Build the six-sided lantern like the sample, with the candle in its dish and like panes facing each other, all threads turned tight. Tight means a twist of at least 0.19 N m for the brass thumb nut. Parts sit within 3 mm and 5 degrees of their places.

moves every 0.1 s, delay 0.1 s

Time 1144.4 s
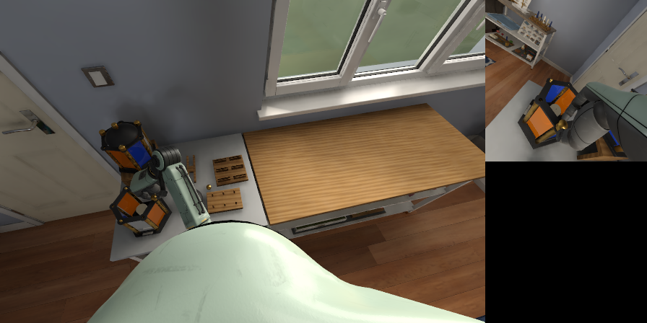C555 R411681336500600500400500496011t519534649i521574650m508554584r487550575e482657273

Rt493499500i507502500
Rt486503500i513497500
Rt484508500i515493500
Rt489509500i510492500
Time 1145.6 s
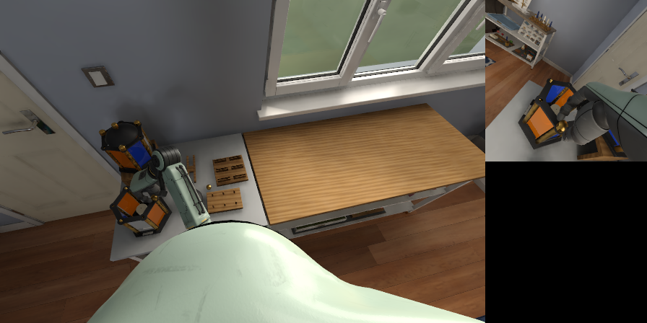C555 R411681336500600500400500496002t506540649i533569651m508554584r487550575e482657274

Rt512505498i493496497
Rt512506498i494495498
Rt511507498i494494498
Rt509509498
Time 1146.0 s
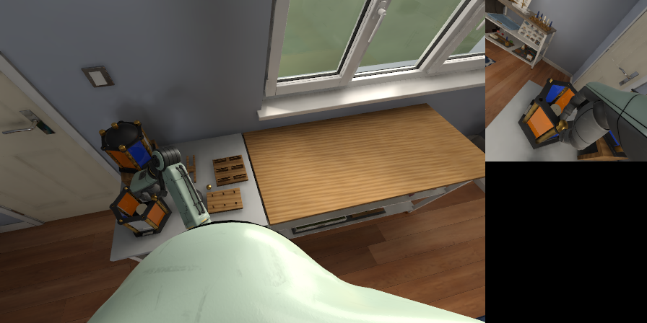C555 R411681336500600500400500496008t513536649i526573650m508554584r487550575e482657273

Rt504499500i497502500
Rt502496500i499504500
Rt501496500i500505500
Rt496497500i505503500
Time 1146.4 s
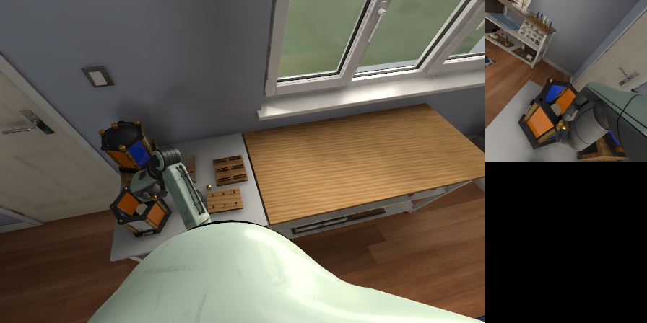C555 R411681336500600500400500496012t519534649i521576650m508554584r487550575e482657273

Rt489501500i511499500
Rt485506500i515494500
Rt486509500i513492500
Rt494509499i506492499
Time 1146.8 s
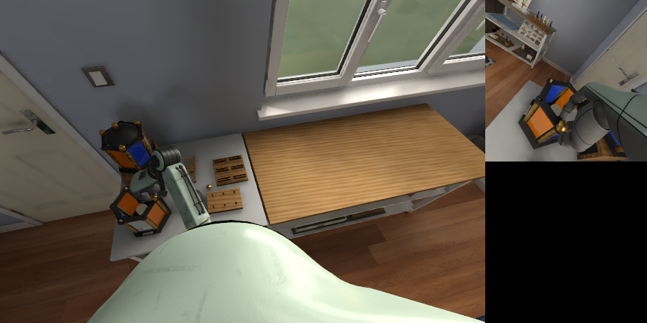C555 R411681335500600500400500496013t509533649i532577651m508554584r487550575e482657273

Rt502510499i498491498
Rt507510499i494490498
Rt509506500
Ri496495499
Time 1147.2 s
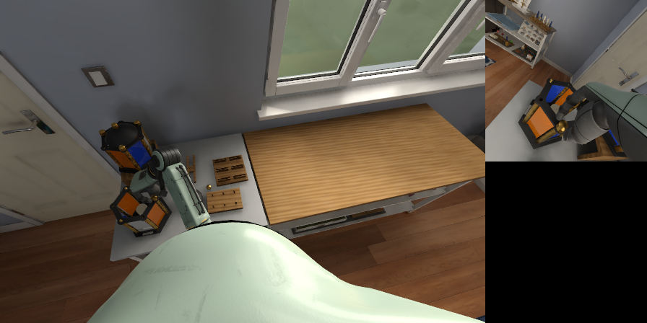C555 R411681336500600500400500496000t504542649i536567650m508554584r487550575e482657273

Rt509504499i496496498
Rt510504499i495496498
Rt511504499i494496498
Rt511505499i493496498
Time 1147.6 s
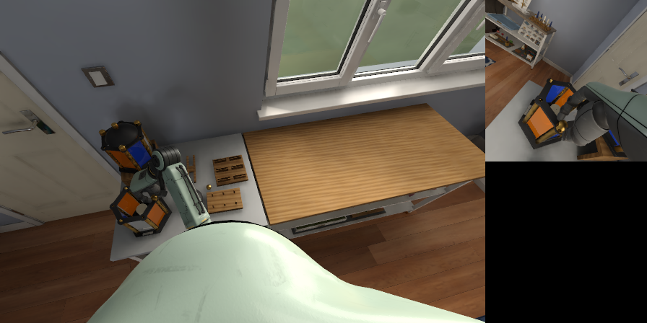C555 R411681336500600500400500496003t507540649i533569650m508554584r487550575e482657274

Rt512506498i493495497
Rt511507497i494494497
Rt510509497i495493497
Rt505500500i496501500
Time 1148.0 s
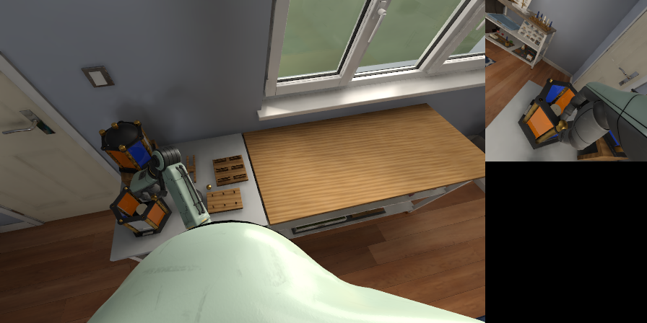C555 R411681336500600500400500496009t515536649i525573650m508554584r487550575e482657273

Rt503497500i499504500
Rt501496500i500505500
Rt498497500i503504500
Rt491500500i508501500
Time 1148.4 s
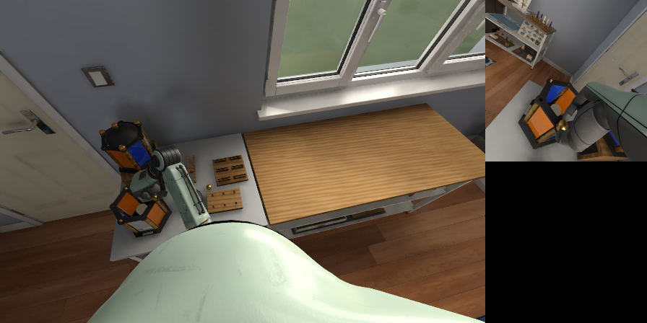C555 R411681336500600500400500496014t520533649i521577650m508554584r487550575e482657274

Rt486504500i514496500
Rt485508500i514492500
Rt491509500i509491500
Rt499509499i501491499
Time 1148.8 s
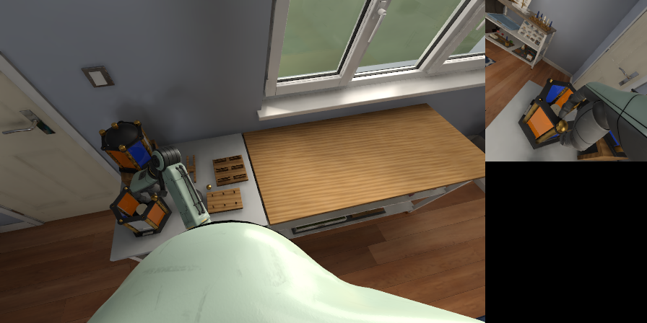C555 R411681335500600500400500496011t506535649i535575650m508554584r487550575e482657273

Rt506510499i496490498
Rt508509499i494491498
Rt508505500i496495499
Rt508505500i495496498
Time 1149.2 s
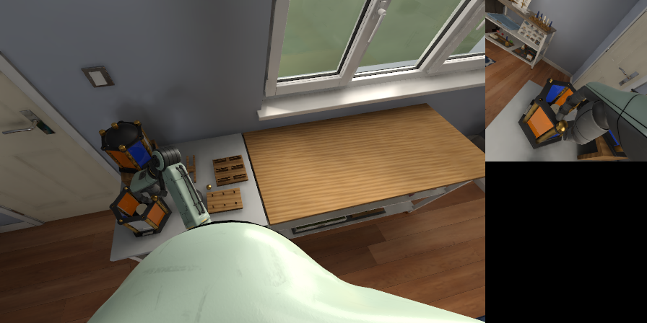C555 R411681336500600500400500496000t505542649i536567650m508554584r487550575e482657273

Rt509504500i495496498
Rt510504499i494496498
Rt512505498i494496497
Rt512505498i493495497
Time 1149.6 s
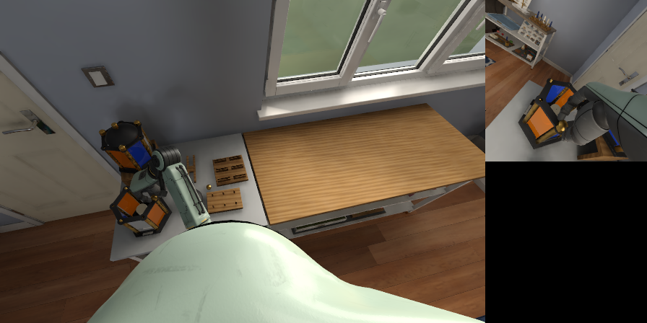C555 R411681336500600500400500496003t507539649i532570651m508554584r487550575e482657274

Rt512507498i494494497
Rt511508498i495493498
Ri497493498
Rt504499499i498502500
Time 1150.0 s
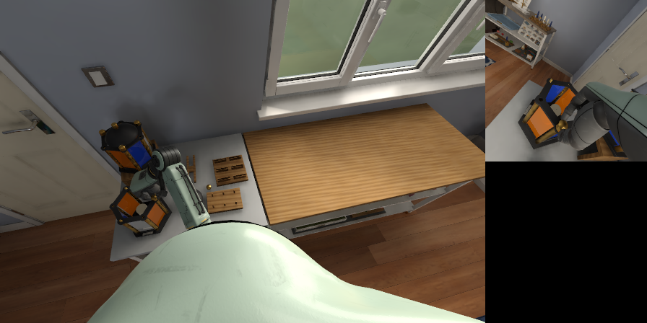C555 R411681336500600500400500496009t516535649i524574650m508554584r487550575e482657273

Rt502496500i499505500
R500500499t500496500i501505500
Rt494498500i506502500
Rt487502500i511498500
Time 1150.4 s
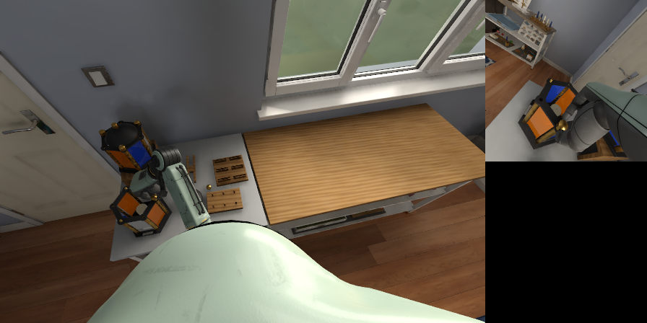C555 R411681335500600500400500496015t520532649i522578650m508554584r487550575e482657273

Rt484507500i515493500
Rt488509500i511492500
Rt496509499i505492499
Rt503510499i497491498
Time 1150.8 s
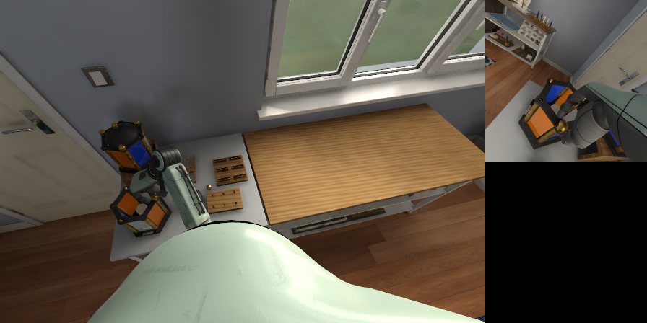C555 R411681335500600500400500496008t504537649i537573651m508554584r487550575e482657273

Rt507510499i494490498
Rt508506500i495494499
Rt508505500
Rt509504499i496496498
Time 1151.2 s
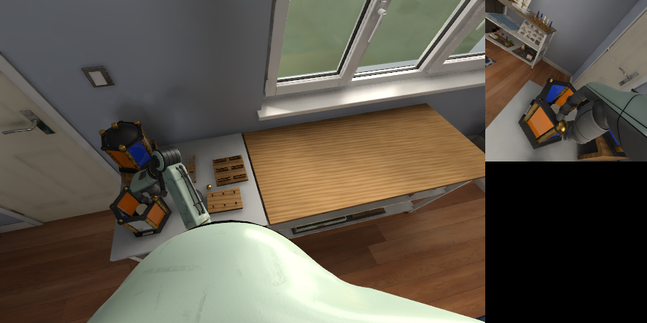C555 R411681335500600500400500496000t504542649i535567650m508554584r487550575e482657273

Rt510504499i495496498
Rt511504499i494497498
Rt511505498i493496497
Rt512506498i494495497
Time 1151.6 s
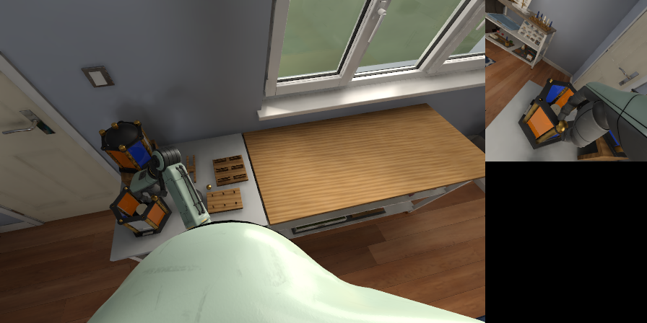C555 R411681335500600500400500496005t508538649i531570650m508554584r487550575e482657273

Rt511507498i495494498
Rt510508498i496493498
Rt504500500i497502500
Rt502497500i499504500
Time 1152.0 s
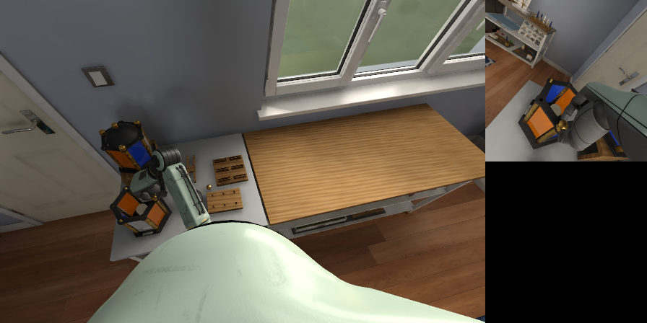C555 R411681335500600500400500496010t517535649i523574650m508554584r487550575e482657273

Rt500496500i500505500
Rt497497500i504503500
Rt491501500i509500500
Rt486506500i513495500
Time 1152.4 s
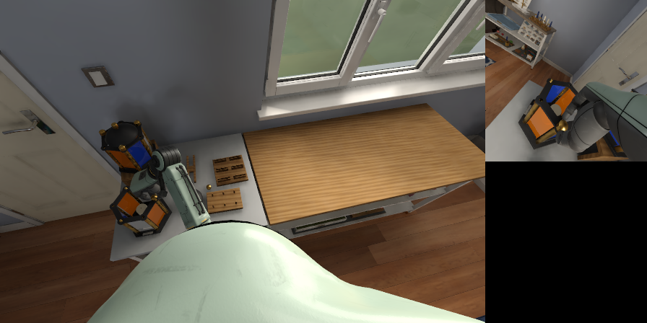C555 R411681335500600500400500496016t518531649i523578650m508554584r487550575e482657273

Rt486509500i513492500
Rt493509499i507492499
Rt501509499i500491499
Rt507509499i495490498
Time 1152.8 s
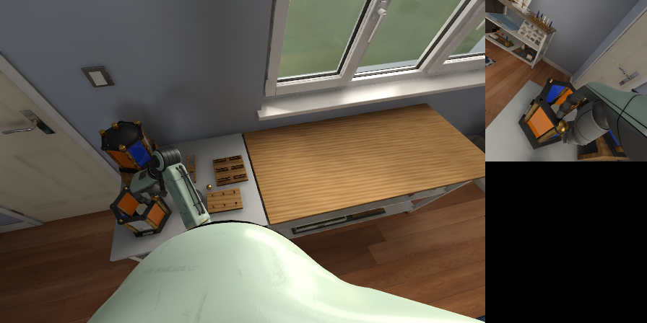C555 R411681335500600500400500496005t502539649i538571650m508554584r487550575e482657273

Rt508508499i494491498
Rt508505500i496495498
hold
Ri497495498
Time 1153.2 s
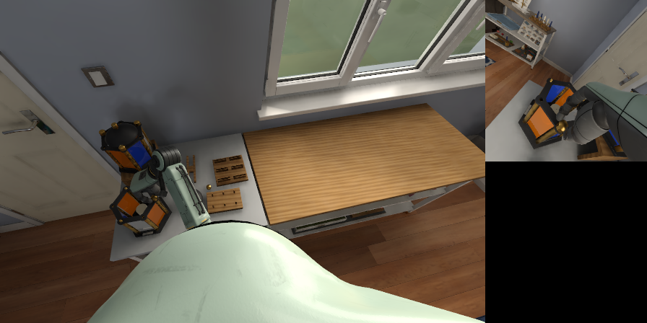C555 R411681335500600500400500496000t505542649i535567650m508554584r487550575e482657273

Rt508505500
Ri496496498
Rt508505499
Rt508505499
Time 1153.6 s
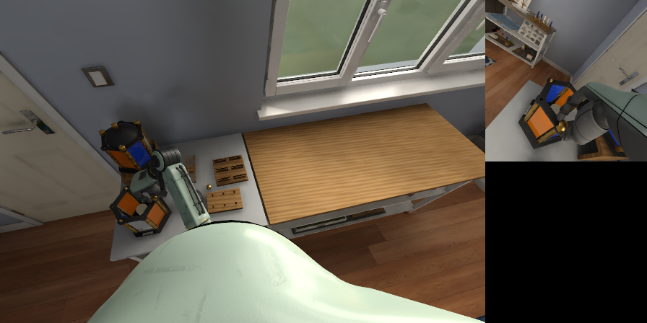C555 R411681335500600500400500496001t506541649i534568650m508554584r487550575e482657273

Ri497495498
hold
Rt503506499i499496499
Rt499501500i502501500
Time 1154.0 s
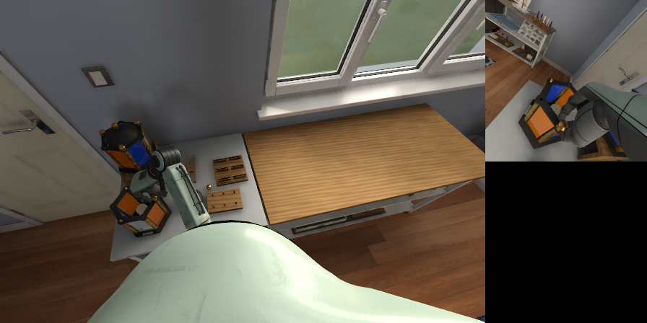C555 R411681335500600500400500496004t508539649i532570650m508554584r487550575e482657273

Rt497497500i504504500
Rt499496500i501505500
Rt504495499i496506500
Rt510495500i491506500
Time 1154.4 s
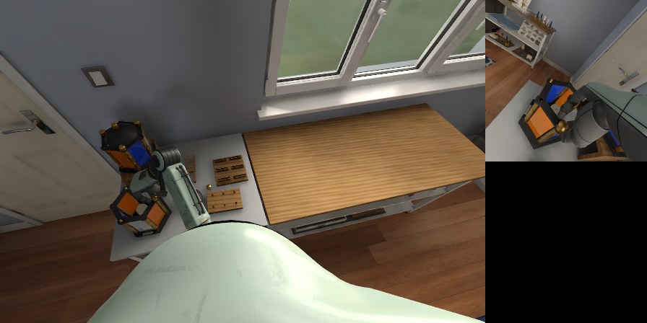C555 R411681335500600500400500496009t506536649i534574650m508554584r487550575e482657273

Rt512496500i489504500
Rt499501500i501500500
Rt501500500i497501500m500499503r500499502
Rt503500500i496502500m500499505r500498505
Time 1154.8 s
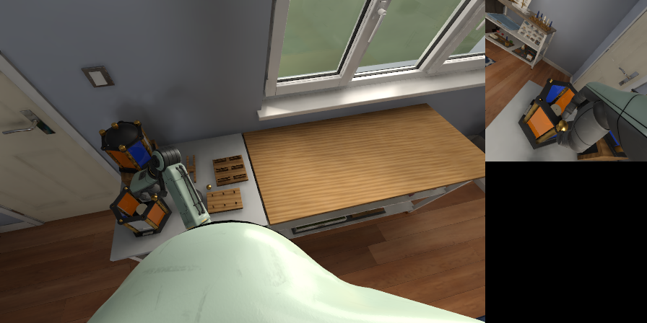C555 R411681335500600500400500496016t516532649i525579650m508554584r487550575e482657273

Rm500499505
Rt504507500i497497500
Ri499495500
Rt501503500i500494500
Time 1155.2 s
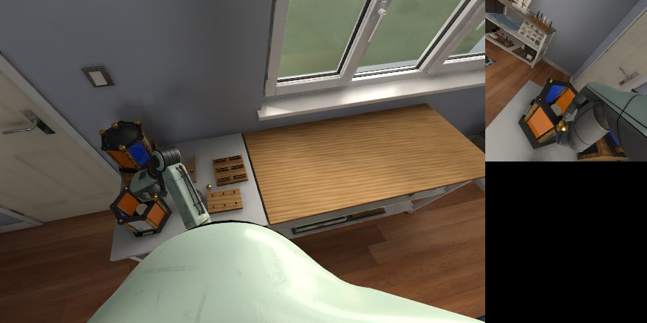C555 R411681335500600500400500496014t519533649i521580650m508553590r487548580e482657273

Rt500500499i500494500
Rt500505498i500497499
Rt501510498i501494498m500500498r500500498
Rt501513497i501493497m500499496r500500496
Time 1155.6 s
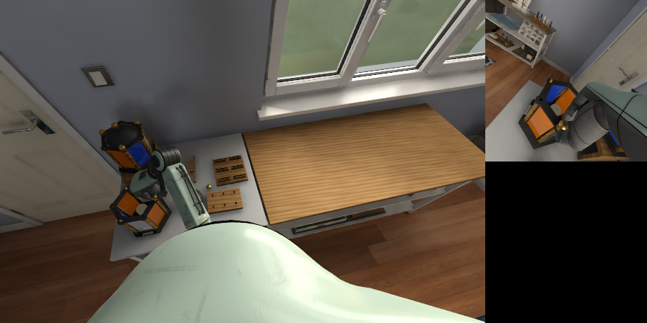C555 R411681335500600500400500496011t519534649i521575651m508553590r487548580e482657273

hold
Rt501511498i501493498m500500496r500500496
Rm500500496r500500497
Rm500500496r500500497
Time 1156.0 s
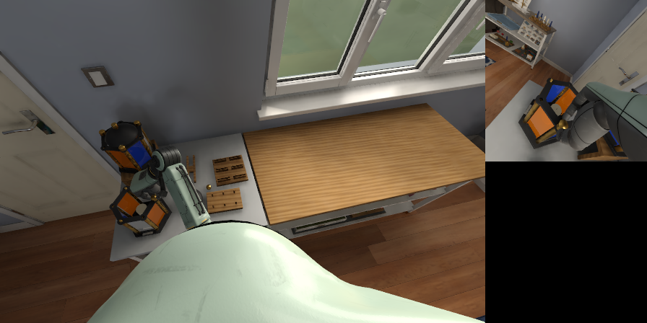C555 R411681335500600500400500496009t519536649i521575650m508552586r487548575e482657273

Rm500500496r500501497
hold
Rm500500496r500501497
hold
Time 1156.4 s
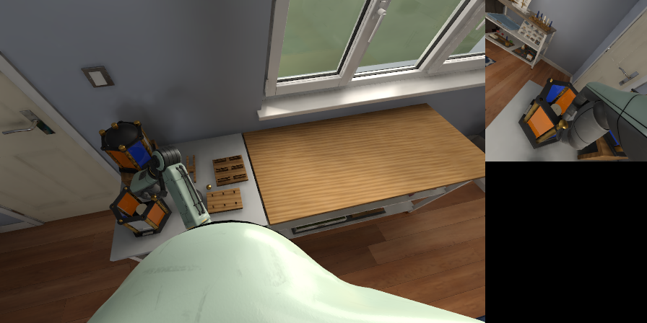C555 R411681335500600500400500496009t519536649i521575650m508553581r487549572e482657273

Rm500500497r500501497
Rm500501497
hold
Rr500502499
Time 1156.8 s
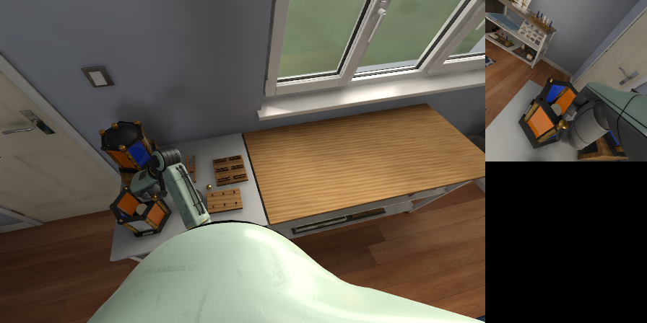C555 R411681335500600500400500496009t519536649i521575650m509553577r487550568e482657273

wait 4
Rt501503499i501497499m500500501r500500501
Rt500496500i500504500m500500503r500499502
Rt498496500i502505500m500500504r500499503
Rt492498500i507503500r500499503
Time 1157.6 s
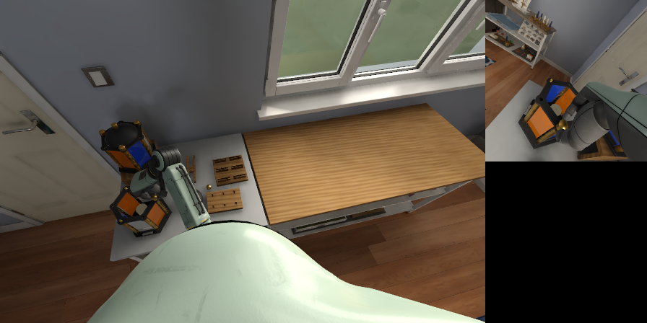C555 R411681335500600500400500496012t519534649i521577650m509553578r487552569e482657273

Rt486503500i513497500m500500503r500500503
Rt484508500i514492500r500500502
Rt489509500i510491500m500500502r500500502
Rt498510499i503492499
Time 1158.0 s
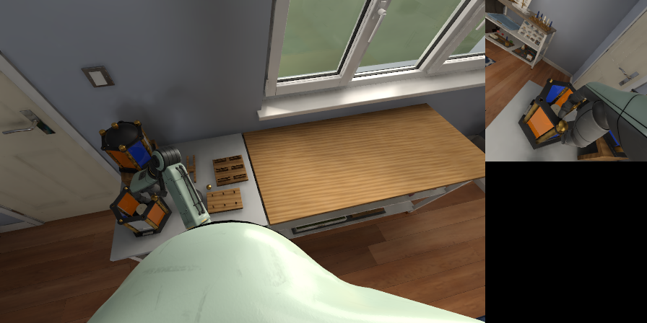C555 R411681335500600500400500496008t503536650i536574650m509553581r487551572e482657273

Rt506510499i497491498m500500501
Rt508510500i494491498m500500501r500500501
Rt508505500i495494499
Rt509504500i496496499m500500501
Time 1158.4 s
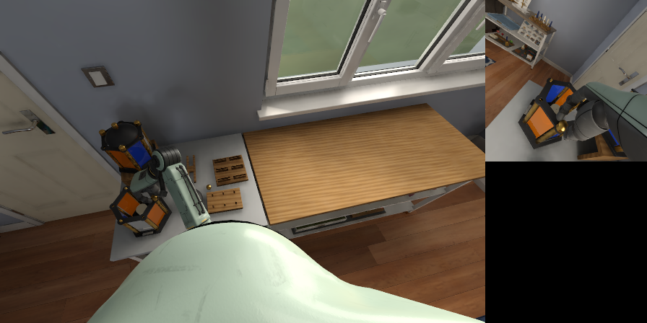C555 R411681335500600500400500496000t503543649i535567650m509553582r487551573e482657273

Rt510504500i496496498
Rt511504499i495497498
Rt512505499i494497498m500500501
Rt512505498i493496497
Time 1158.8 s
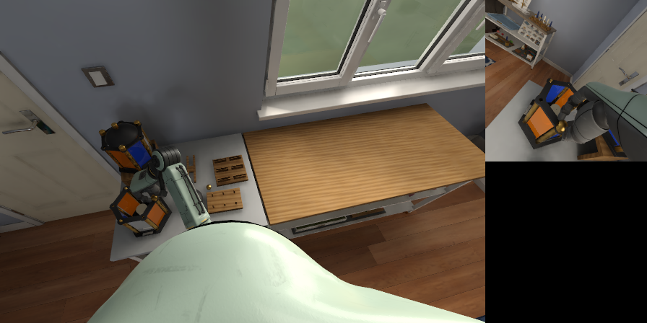C555 R411681335500600500400500496004t508539650i530571650m509553583r487551574e482657273

Rt512506498i494495497r500500501
Rt511508498i494494498
Rt510509498
Rt505499500i497502500
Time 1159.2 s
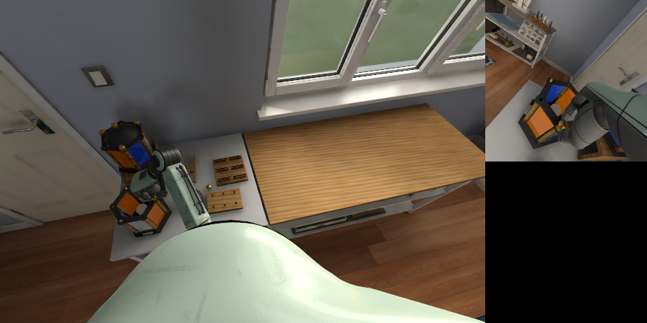C555 R411681335500600500400500496009t516536650i522574650m509553584r486551575e482657273

Rt503496500i500505500
Rt501496500i500505500
Rt496498500i505503500
Rt489502500i511499500
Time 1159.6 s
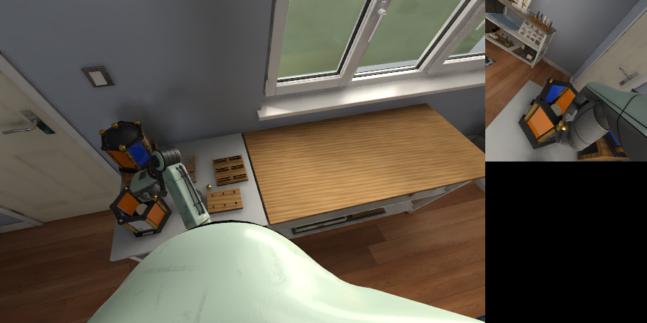C555 R411681335500600500400500496015t519532650i521579650m509553584r486551575e482657273

Rt484507500i515494500
Rt486509499i513492500
Rt494509499i505491499
Rt503510499i498491498
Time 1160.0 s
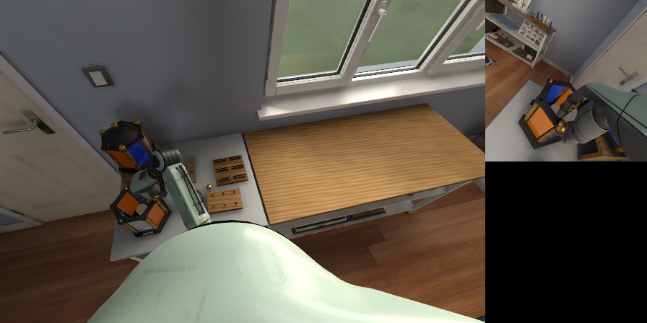C555 R411681335500600500400500496006t502538650i538573650m509553584r486551575e482657273

Rt508510500i494490498
Rt509506500i495494499
hold
Rt509504499i496496498
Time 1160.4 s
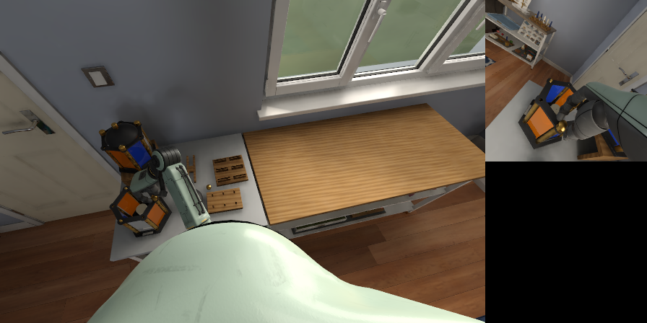C555 R411681335500600500400500496000t504543650i534568650m509553584r486551575e482657273

Rt509504499i495496498
Rt511504499i494497498
Rt512505499i494497498
Rt512506499i494496498
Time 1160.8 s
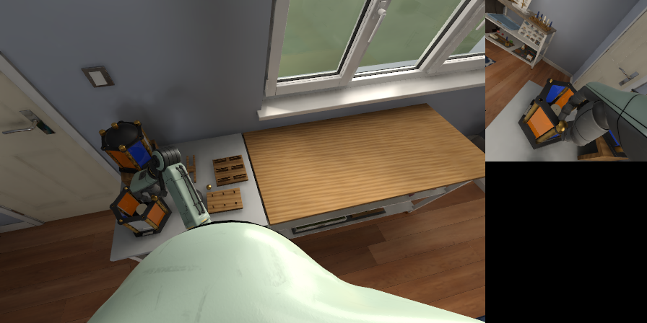C555 R411681335500600500400500496005t508539649i530571650m509553584r486551575e482657273

Rt511508498i494495498
Rt510509498i495494498
Rt505500500i496502500
Rt504498500i499504500
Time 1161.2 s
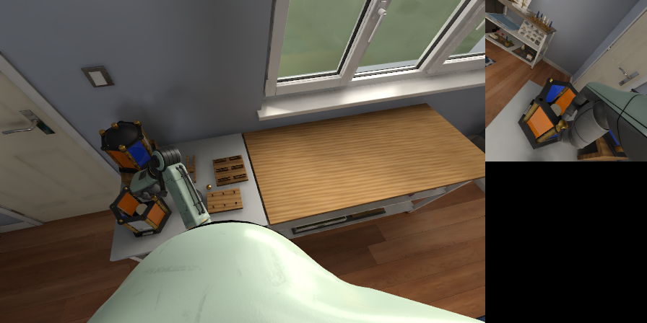C555 R411681335500600500400500496009t516536650i522574650m509553584r486551575e482657273

Rt503496499i500505500
Rt499497499i503504500
Rt491500500i508501500
Rt485505500i513496500
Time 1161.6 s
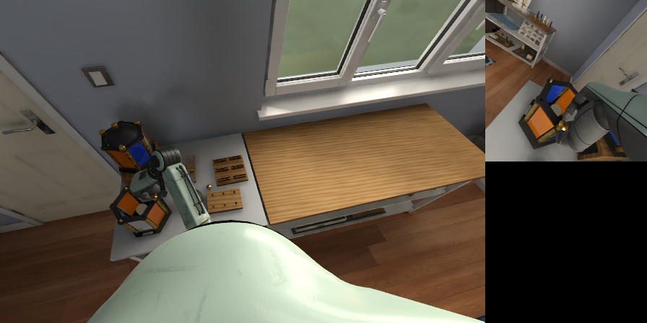C555 R411681335500600500400500496015t516532649i525579650m509553584r486551575e482657273

Rt485509500i514492500
Rt491509500i509491500
Rt499509500i501491499
Rt506510499i495491498
